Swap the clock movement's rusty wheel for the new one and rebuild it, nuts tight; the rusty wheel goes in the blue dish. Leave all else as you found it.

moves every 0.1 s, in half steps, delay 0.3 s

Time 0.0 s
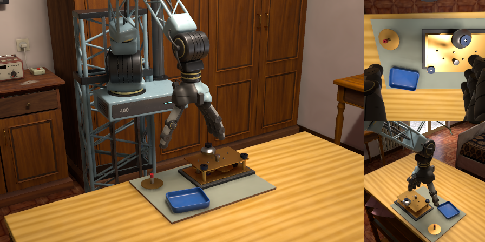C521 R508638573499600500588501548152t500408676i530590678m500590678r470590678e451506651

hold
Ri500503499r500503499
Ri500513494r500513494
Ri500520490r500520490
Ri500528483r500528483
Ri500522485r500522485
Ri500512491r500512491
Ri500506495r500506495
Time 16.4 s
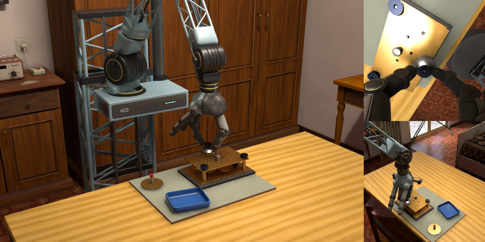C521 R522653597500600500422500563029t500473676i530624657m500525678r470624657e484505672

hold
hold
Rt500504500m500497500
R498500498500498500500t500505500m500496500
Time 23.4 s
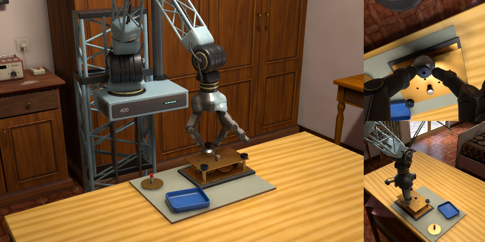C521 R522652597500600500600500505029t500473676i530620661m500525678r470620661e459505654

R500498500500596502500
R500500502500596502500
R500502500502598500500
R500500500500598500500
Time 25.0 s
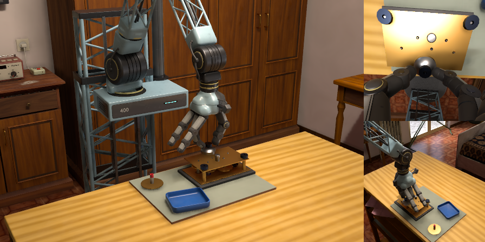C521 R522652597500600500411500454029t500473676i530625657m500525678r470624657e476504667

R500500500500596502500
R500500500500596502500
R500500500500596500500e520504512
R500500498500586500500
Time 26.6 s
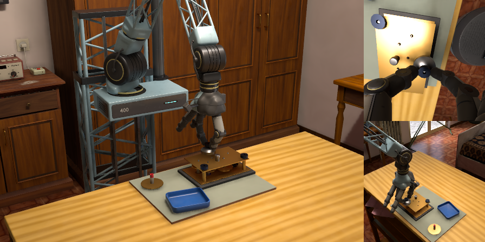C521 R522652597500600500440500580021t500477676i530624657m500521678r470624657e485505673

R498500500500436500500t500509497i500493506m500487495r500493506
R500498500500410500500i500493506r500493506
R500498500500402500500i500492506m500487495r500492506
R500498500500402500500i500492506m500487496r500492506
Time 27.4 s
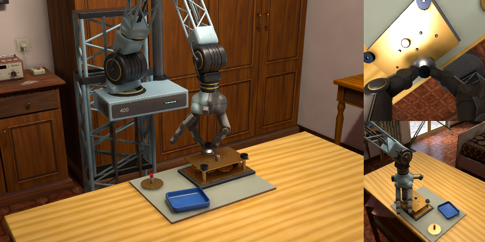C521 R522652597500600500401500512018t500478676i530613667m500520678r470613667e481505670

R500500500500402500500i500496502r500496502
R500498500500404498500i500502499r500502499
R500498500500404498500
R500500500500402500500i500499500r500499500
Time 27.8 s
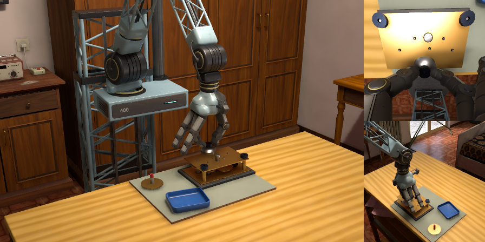C521 R522652597500600500420500440018t500478676i530605672m500520678r470605672e475504666

R500500500500402500500i500499500r500499500
R500500500500404500500
R500498500500404498500i500496502r500496502
R500498500500402500500
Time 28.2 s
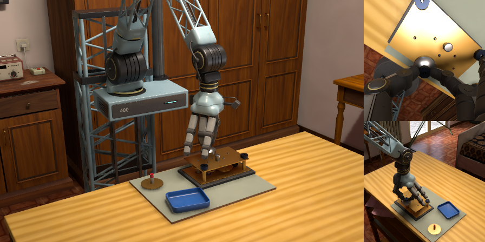C521 R522652597500600500476500403018t500478676i530604672m500520678r470604672e471504663

R500498500500402500500i500494503r500494503
R500500500500402500500
R500498500500404498500i500496502r500496502
R500498500500404500500
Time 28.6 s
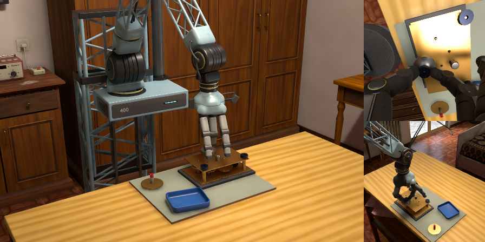C521 R522652597500600500534500406018t500478676i530601674m500520678r470601674e468504661

R500498500500404500500
R502498500500402500500
R500498500500400498500
R500498500500400498500
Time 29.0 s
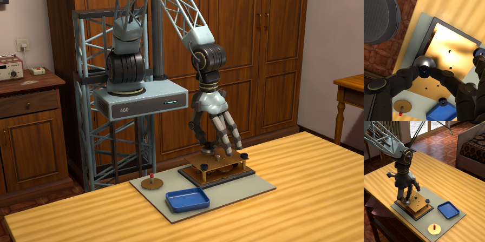C521 R522652597500600500589500455018t500478676i530597676m500520678r470597676e463505657

R500498500500400500500
R500498500498398500500
R500498500498398500500
R500498502500398498500
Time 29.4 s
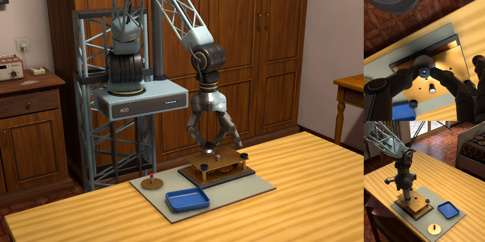C521 R522652597500600500599500514018t500478676i530597676m500520678r470597676e459505654

R500498500500398500500e464512471
R500498500500398500500
R500496500498400498500
R500496500498400498500
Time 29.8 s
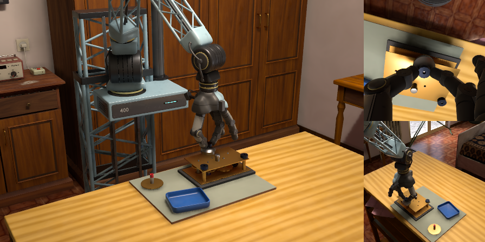C521 R522652597500600500565500576018t500478676i530597676m500519678r470597676e454507650

R500496500498398498500
R500494500500396500500
R500494500500396500500
R500494500498420500500
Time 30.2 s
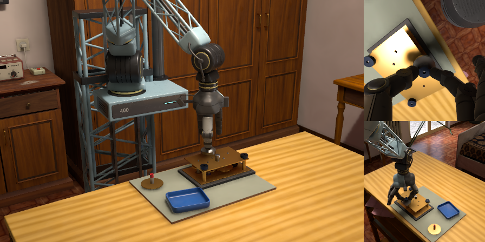C521 R522652597500600500501500600018t500478676i530597676m500520678r470597676e446509644

R500496500498460498500
hold
R500496500500500500500
hold
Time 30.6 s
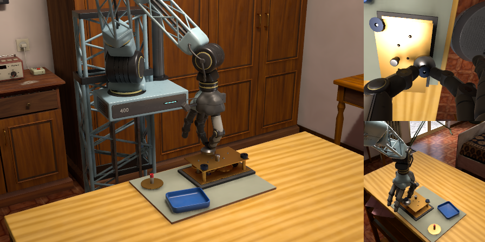C521 R522652597500600500442500582018t500478676i530597676m500520678r470597676e439513638

hold
R500494500500500500500
R500492500500498500500
hold
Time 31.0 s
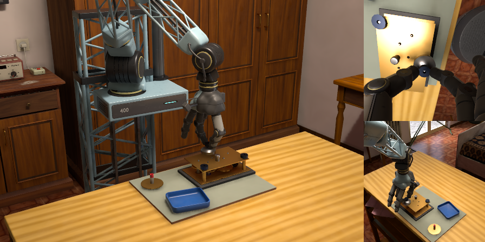C521 R522652597500600500441500581018t500478676i530597676m500520678r470597676e439513638

hold
Rt500504499i500499500m500492498r500499500
Rt500501500i500504498m500497499r500504498
Ri500508496r500508496
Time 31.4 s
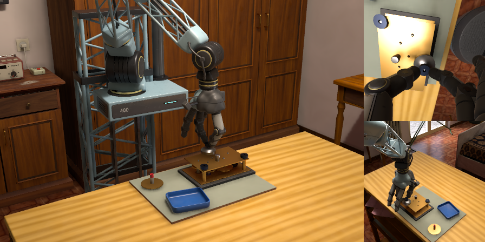C521 R522651597500600500440500580013t500481674i530597676m500517677r470597676e438513638

Rt500499500i500509495r500509495
R500504500500502500500t500496501i500514491m500501501r500514491
Rt500492501i500519487m500506501r500519487
R500502500500504500500t500492502m500508502
R500504500502524500500t500493501i500512491m500508501r500512491
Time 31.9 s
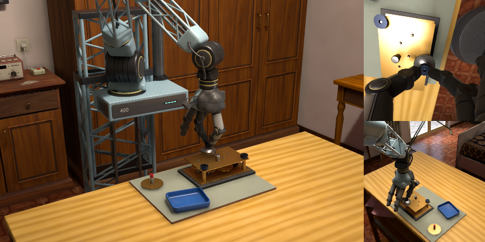C521 R522651597500600500440500580012t500482674i530603673m500517676r470603673e438513638

R500508500502560500500t500496501m500505501
R500510500502590500500t500498500m500501500
R500508500500602502500
R498502500500602502500
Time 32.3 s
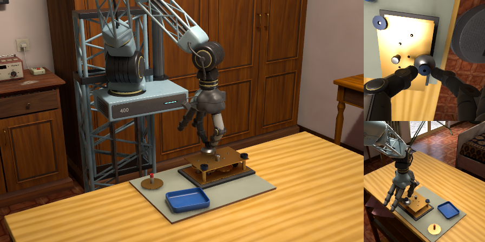C521 R522651597500600500446500584026t500475676i530622660m500524678r470622660e439513639

R500500500500602500500
R500498500502602500500
R500498500502602500500
R500500500502600502500
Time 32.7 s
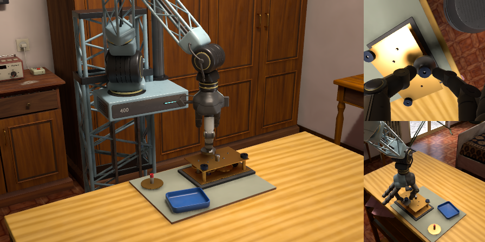C521 R522652597500600500509500600029t500473676i530623659m500525678r470623659e447509644

R500500502500600502500
R500500500500600502500
R500498500500600500500
R500500500502600500500
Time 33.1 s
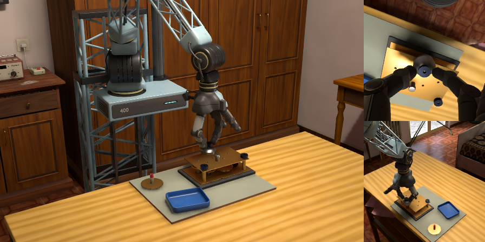C521 R522652597500600500572500570029t500473676i530623659m500525678r470623659e453507649

R500500502502598500500
R500500500500596500500
R500498500500596500500
R500500500500598500500
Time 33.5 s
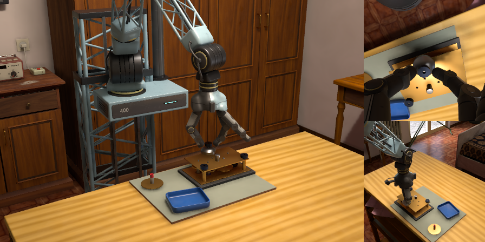C521 R522652597500600500600500507029t500473676i530623659m500525678r470623659e459505654

R500500500502598502500e518498513
R500500502502596502500
R500500500500596500500
R500500500500596500500
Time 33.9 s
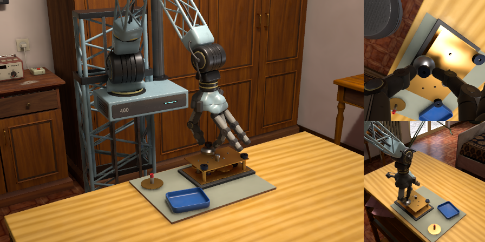C521 R522652597501600500582500443029t500473676i530623659m500525678r470623659e463505658

R500500502500596500500
R500500500500596502500
R500500500500598502500
R502500500500598500500
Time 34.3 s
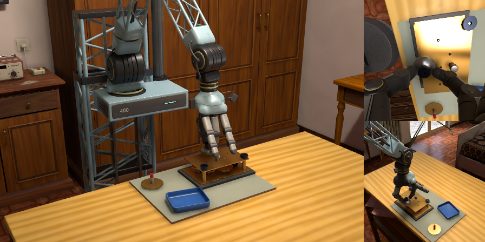C521 R522652597500600500528500404029t500473676i530623659m500525678r470623659e467504661

R500500500500596500500
R500500500500596500500
R500500500500580500500
R500500500500544500500
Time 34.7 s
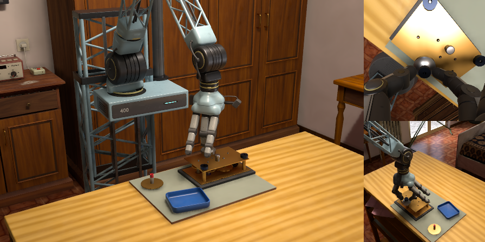C521 R522652597500600500461500408029t500473676i530623659m500525678r470623659e472504664

R498500500500514500500
R500500500
hold
Rt500501500m500499500
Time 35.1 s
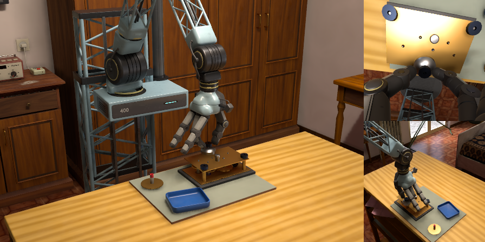C521 R522652597500600500420500440029t500473676i530623659m500525678r470623659e475504666

R498500500500498500500t500505500m500495500
R498500500500496500500
Rt500505500m500495500
R500500500500496500500t500505500m500495500
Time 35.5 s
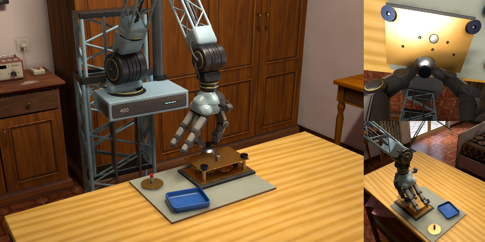C521 R522652597500600500420500440028t500473676i530623659m500525678r470623659e475504666

Rt500502499m500496498
R500500500500492500500t500505498i500499501m500491497r500499501
R500500500500464500500t500508497i500494505m500487495r500494505
R500500500500430500500i500491507r500491507
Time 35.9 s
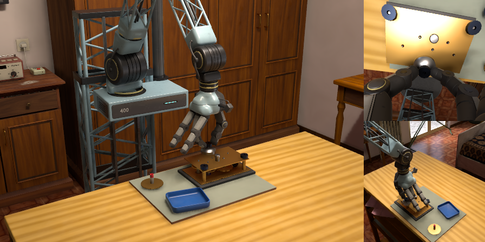C521 R522652597500600500421500439021t500477676i530623659m500521678r470623659e475504666

R500500500500408500500t500508497i500491507m500486495r500491507
R500500500500404500500i500492506r500492506
R500500500500404500500i500492505r500492505
R498498500500404500500i500493505r500493505
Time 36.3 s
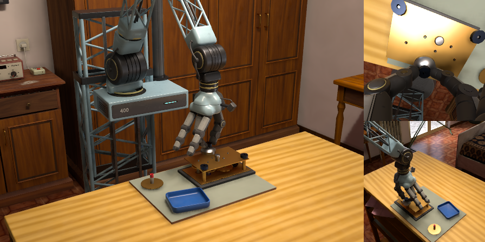C521 R522652597500600500438500422019t500478676i530618663m500520678r470618663e474504665

R498498500500404500500
R500500500500404498500i500495503r500495503
R500500500500404498500i500500499r500500499e473502479
R500500500500404500500
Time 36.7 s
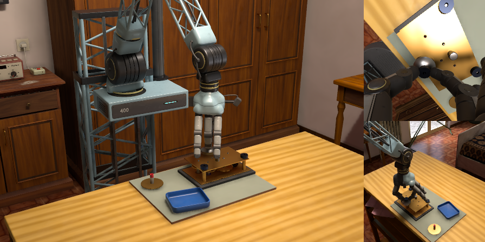C521 R522652597499600500500500400018t500478675i530608670m500520678r470608670e470504662

R500498500500404500500i500498501r500498501
R502498500500404500500i500493504r500493504
R500496500500404498500
R500496500500404498500
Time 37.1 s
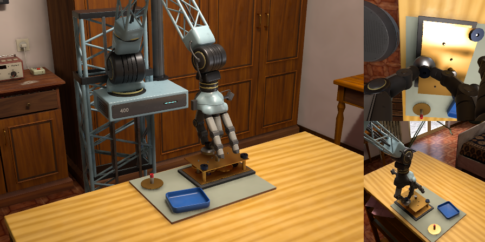C521 R522652597500600500562500422018t500478675i530605671m500520678r470605671e465505659

R500498500498402498500
R500498500498424500500
R500498500500460500500
R500500500
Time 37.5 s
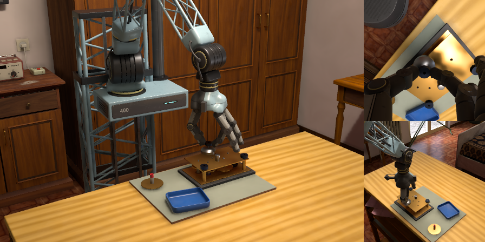C521 R522652597500600500598500478018t500478675i530599675m500520678r470599675e460505656

hold
hold
R500486500
R503472496
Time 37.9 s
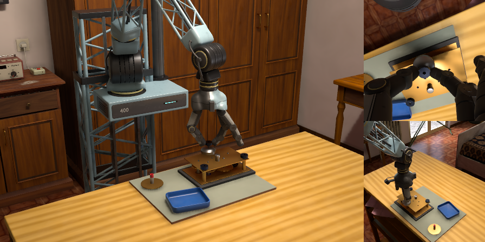C521 R522652597500600500599500513018t500478675i530599675m500520678r470599675e458505654

R517462474
R534466447
R551478419
R559490405
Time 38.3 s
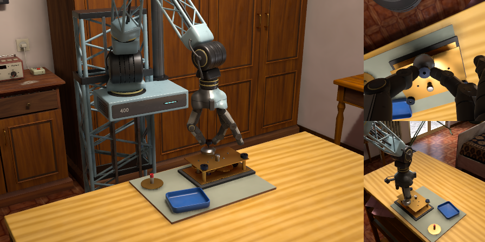C521 R522649597500600500599500512018t500478675i530599675m500520678r470599675e457505655

R564500399
R564508399
R563526407
R555550416
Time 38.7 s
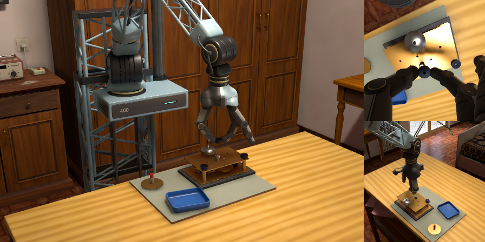C521 R532644580500600501599500512018t500478675i530599675m500520678r470599675e463512643

R539582440
R522600465
R508596487
R503580496
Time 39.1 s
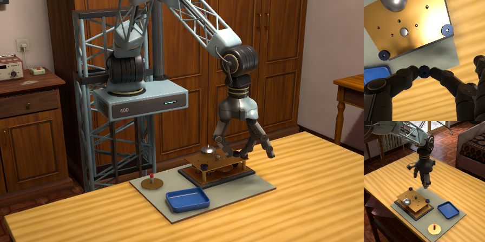C521 R544651562499600501599501512018t500478675i530599675m500520678r470599675e472526628

R500554502
R500534502
R498514502
hold
